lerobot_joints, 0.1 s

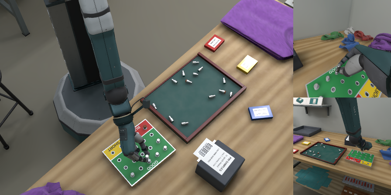R joints 2 81 76 -27 49, 747 5 70, 38 44 -81, 77 -64 1, 1, tips 14 35 124, 16 56 126, 7 45 63. Torso joints 840. Camera 1164 -145 1133, -50 19 -84, 38 93 -1
{"j1.pos": 2.5, "j2.pos": 80.7, "j3.pos": 76.3, "j4.pos": -27.1, "j5.pos": 49.4, "grip.pos": 1, "thumb_x.pos": 14.4, "thumb_y.pos": 34.6, "thumb_z.pos": 124.1, "index_x.pos": 16.5, "index_y.pos": 56.1, "index_z.pos": 125.7, "middle_x.pos": 6.7, "middle_y.pos": 45.3, "middle_z.pos": 63.1, "t1.pos": 839.6}

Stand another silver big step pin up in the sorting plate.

{"j1.pos": 4.8, "j2.pos": 84.2, "j3.pos": 70.4, "j4.pos": -25.0, "j5.pos": 48.6, "grip.pos": 0, "thumb_x.pos": 15.6, "thumb_y.pos": 45.8, "thumb_z.pos": 120.5, "index_x.pos": 18.1, "index_y.pos": 44.8, "index_z.pos": 121.7, "middle_x.pos": 6.7, "middle_y.pos": 45.4, "middle_z.pos": 62.8, "t1.pos": 839.7}
